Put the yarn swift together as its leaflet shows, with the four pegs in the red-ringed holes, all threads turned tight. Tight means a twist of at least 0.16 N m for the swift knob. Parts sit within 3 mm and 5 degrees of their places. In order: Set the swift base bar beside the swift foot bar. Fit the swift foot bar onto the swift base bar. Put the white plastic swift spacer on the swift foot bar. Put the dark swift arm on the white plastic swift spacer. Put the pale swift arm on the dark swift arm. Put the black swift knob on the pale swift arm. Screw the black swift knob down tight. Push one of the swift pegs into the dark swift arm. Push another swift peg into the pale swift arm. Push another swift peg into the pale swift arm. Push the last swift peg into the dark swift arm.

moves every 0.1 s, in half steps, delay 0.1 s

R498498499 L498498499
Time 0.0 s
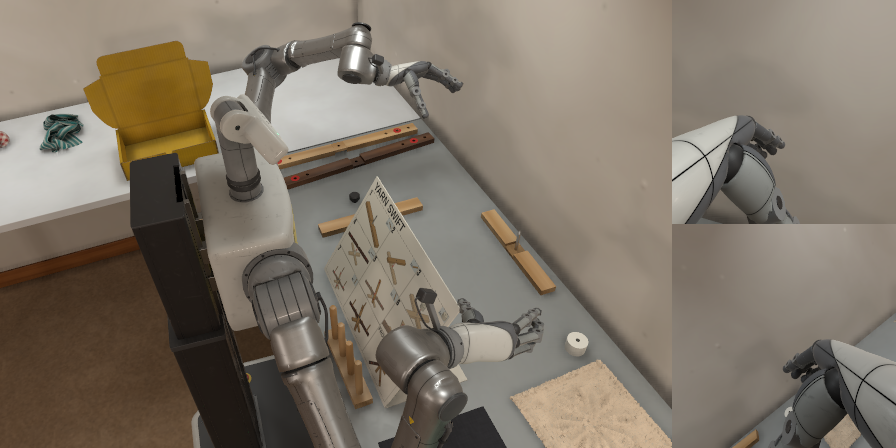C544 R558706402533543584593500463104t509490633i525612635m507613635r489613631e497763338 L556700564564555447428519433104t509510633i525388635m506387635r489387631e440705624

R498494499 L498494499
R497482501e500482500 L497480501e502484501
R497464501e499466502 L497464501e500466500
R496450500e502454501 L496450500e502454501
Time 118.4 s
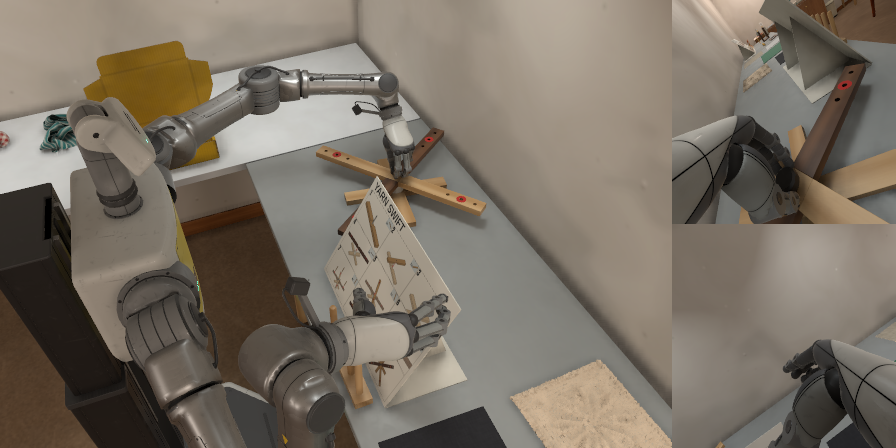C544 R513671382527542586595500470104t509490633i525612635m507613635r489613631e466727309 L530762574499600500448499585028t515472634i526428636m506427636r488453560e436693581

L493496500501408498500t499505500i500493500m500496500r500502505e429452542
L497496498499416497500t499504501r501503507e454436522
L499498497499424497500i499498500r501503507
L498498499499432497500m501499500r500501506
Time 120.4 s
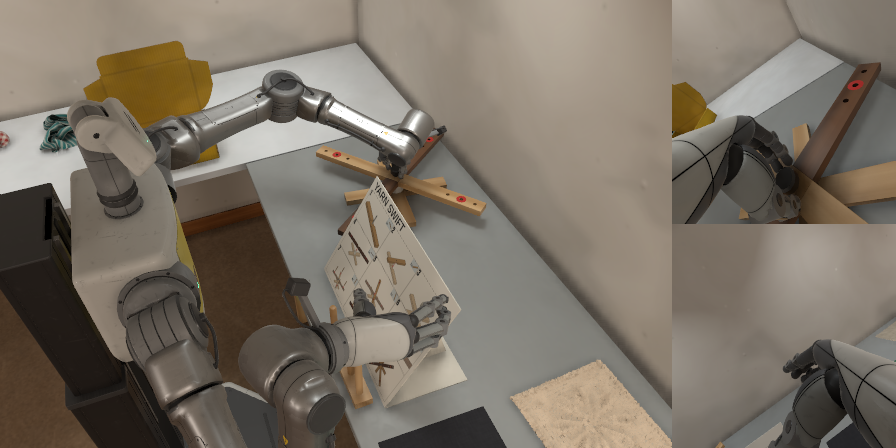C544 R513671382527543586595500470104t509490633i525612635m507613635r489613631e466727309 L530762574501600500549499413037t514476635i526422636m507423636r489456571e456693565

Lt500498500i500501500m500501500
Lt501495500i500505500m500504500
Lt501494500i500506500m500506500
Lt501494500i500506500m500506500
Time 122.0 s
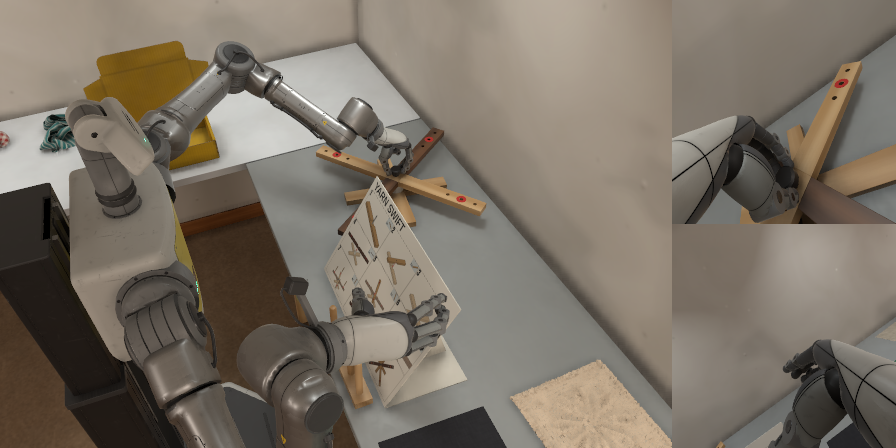C544 R513670382527543586595500470104t509490633i525612635m507613635r489613631e466727309 L529762573498600500402499482023t516468634i526429635m506428635r489455562e423680587

L498498503497576498500t502469488i497517495m500515494r500499498e517450487
L500498504498560499500t502467487m500516494r500499499
L501498503500554500500t502467486i497518494m500516493e520514493
L501498503500560500500t502467486i498517494e508564502
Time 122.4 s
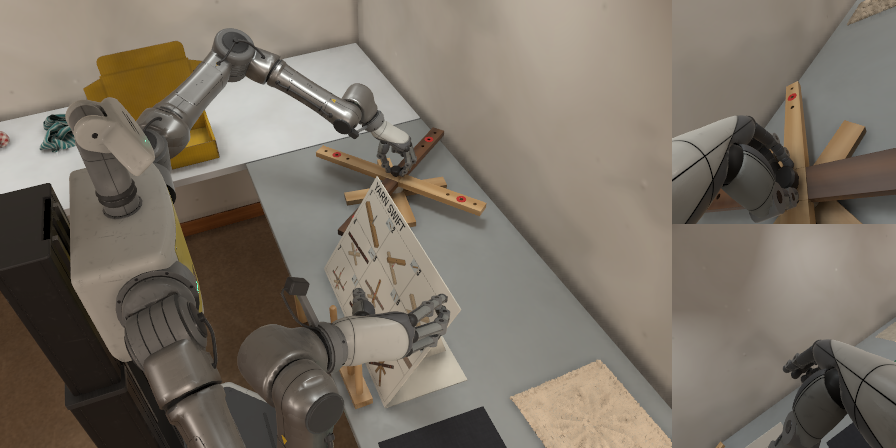C544 R513671382527542586595500470104t509490633i525612635m507613635r489613631e466727309 L529762574500600500404500527023t516468634i526429635m506429635r489454560e426674586

L501500503500574500500t502468487m500515494e516600500
L499498502497584501500t502469488i497516495m500514494e538602483
L499500502497594501500t502470488i497515495
L499500502499600502500t501471488
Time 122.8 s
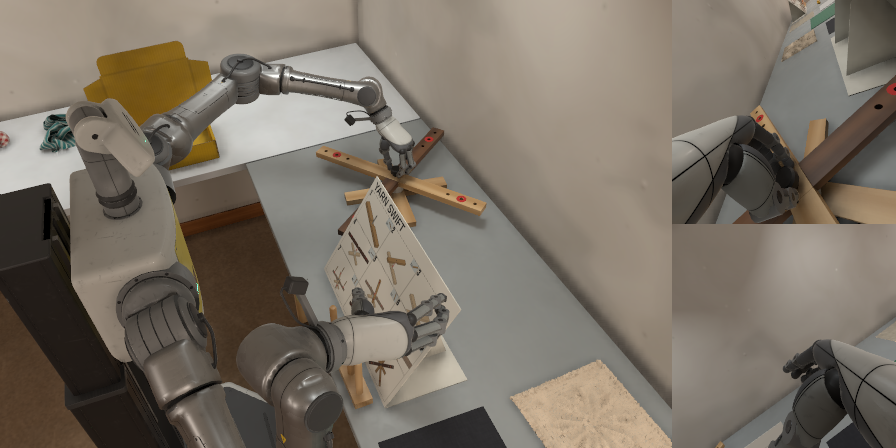C544 R513670382527543586595500470104t509490633i525612635m507613635r489613631e466727309 L530762574501600501440500580023t516468634i526429635m506429635r489454560e433693583

L498500499499570502500t501471489m500513495
L499500497499528502500t501472489
L496498500t501470488m500514494
L496498500t501470488
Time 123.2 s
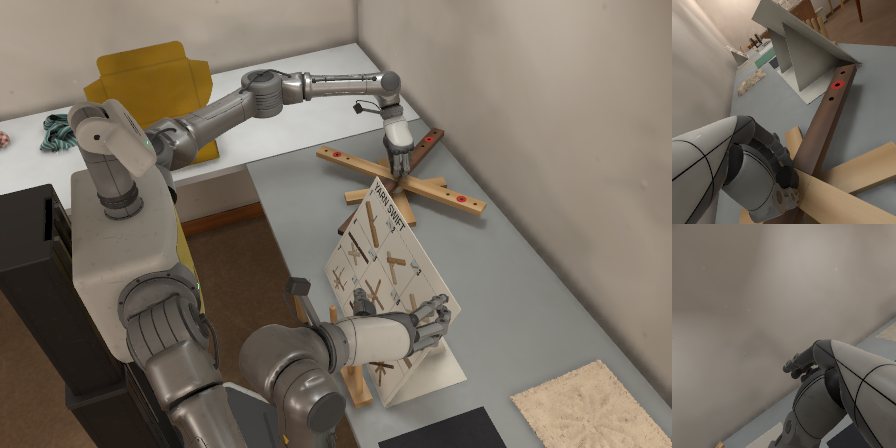C544 R513670382527543586595500470104t509490633i525612635m507613635r489613631e466727309 L530762574501600500468500595023t516468634i526429635m507429635r489454560e442697576

Lt501475491i498512496m499512495
Lt500490498i499505499m500504499
Lt500501500i500499500m500499500
hold
L497498501500494500500i500499500m500499500
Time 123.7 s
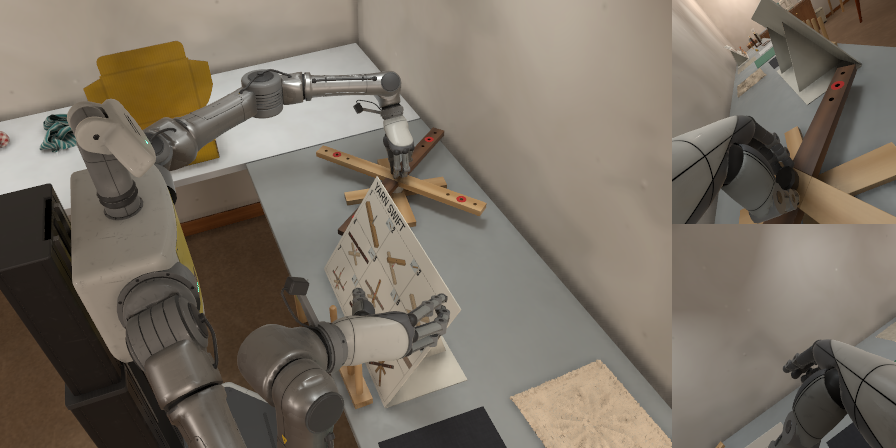C544 R513670382527543586595500470104t509490633i525612635m507613635r489613631e466727309 L530762574500600500467500595027t515471634i526428635m507427635r489454560e443697576

L497498501500456500500t500500499i500499500m500499500e459486529
L497498501500416500500t500502500i500497500m500497500
L495496501500402500500t499505500i500495500m500495500r500501503
Re503500502 L496498500499408497500i499495500m500497500r500502506e441438533
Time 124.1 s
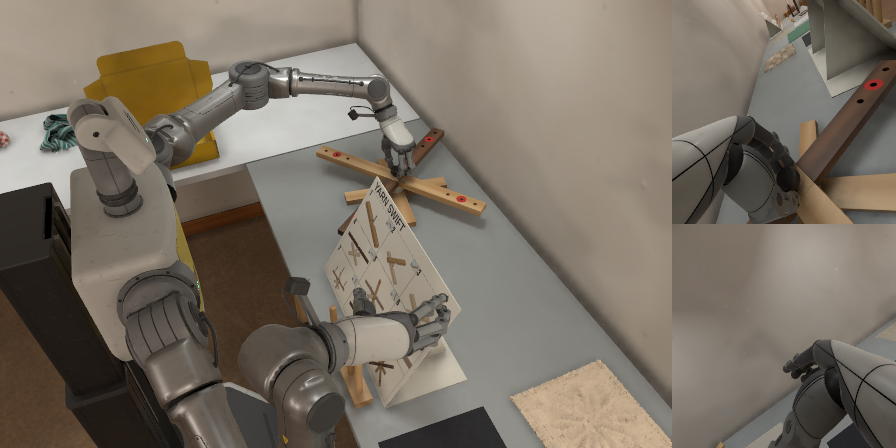C544 R513670382527542586595500470104t509490633i525612635m507613635r489613631e466727309 L530762574498600501427498568032t515473634i526425635m507424635r489454561e430691585

Re498496496 L499498497500416496500i499498500r500503507e471410513
L498498499499428497500r500501506e488418500
L495496497499438497500i500501500r500500505
L495498497499442497500
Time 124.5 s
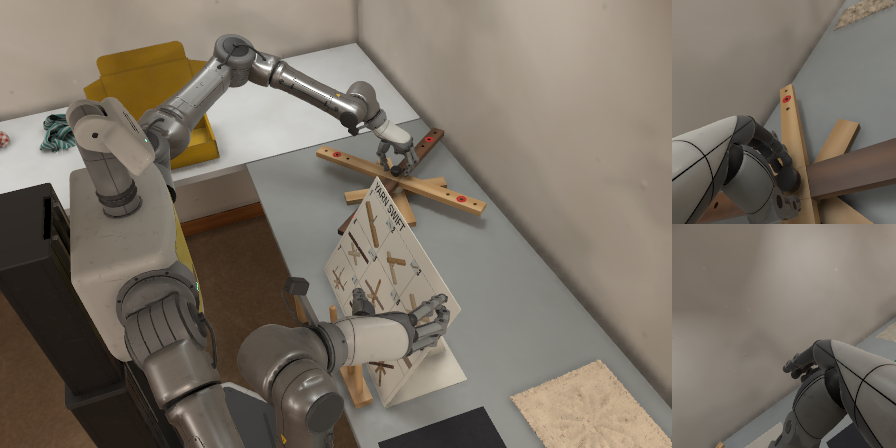C544 R513671382527543586595500470104t509490633i525612635m507613635r489613631e465726308 L530762574499600500402499519037t514476634i525422635m507423635r489456569e425676586

L497500498499434497500r500500502
L498500499501420498500
L500498500501410498500e516534496
L501498498501400498500
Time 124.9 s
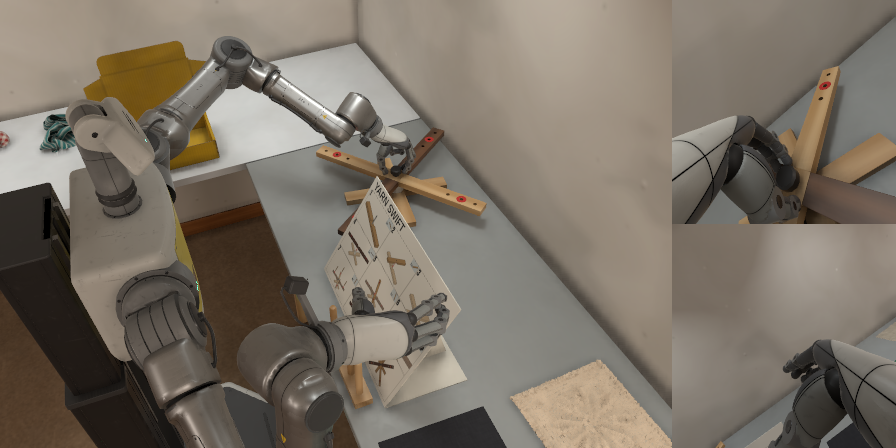C544 R513670383527543586595500470104t509490633i525612635m507613635r489613631e465726308 L529762574499600499407499464037t514476634i526423635m507423635r489456571e424681587

L501498498501392498500
L501498498503388499500e581518457
L500498500503388502500
L500496500503388502500
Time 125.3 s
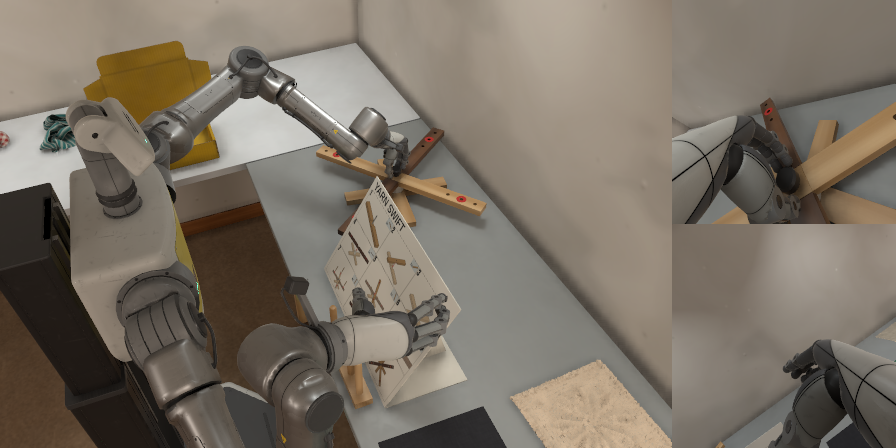C544 R513670382527543586595500470104t509490633i525612635m507613635r489613631e465726308 L530762574501600498453499412037t514476634i526423635m507423635r489456571e434684583

L498498499502388504500e592522431
L498498499501388503500
L499496497501400503500
L497500498502440504500
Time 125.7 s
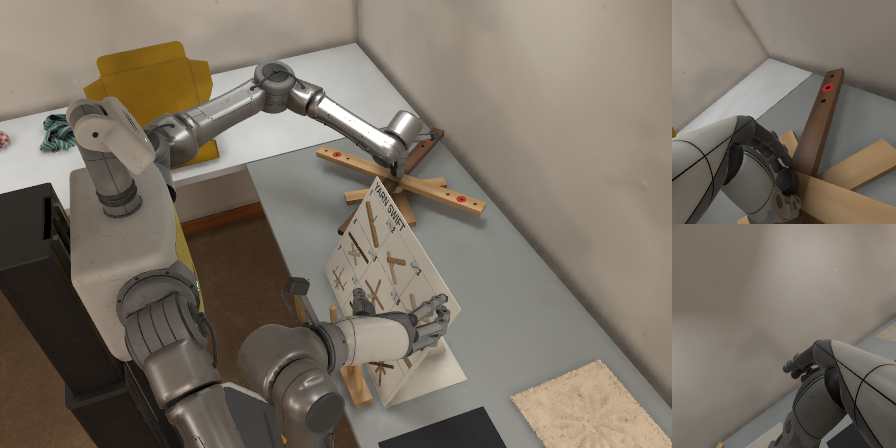C544 R513671382527543586595500470104t509490633i525612635m507613635r489613631e465726308 L530762574502600499532498405037t514476634i526423635m507423635r489456571e451689570

L496498500502478504500
L496498500
hold
Lt500499500i500502500m500502500
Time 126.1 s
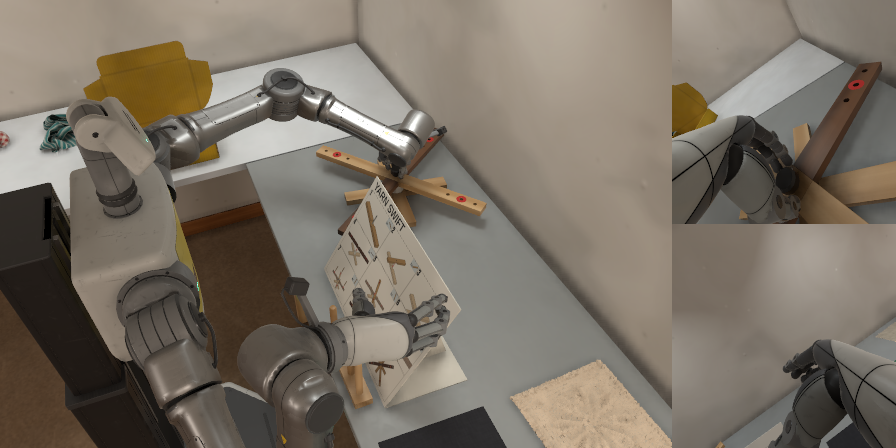C544 R513670382527543586595500470104t509490633i525612635m507613635r489613631e465726308 L530762574500600500549500413037t514476634i526423635m507423635r489456571e456691565

Lt501496500i500505500m500504500
Lt501492500m500504500
Lt500497500i500505500m500504500
L496498502500512500500t500497500i500505500m500504500
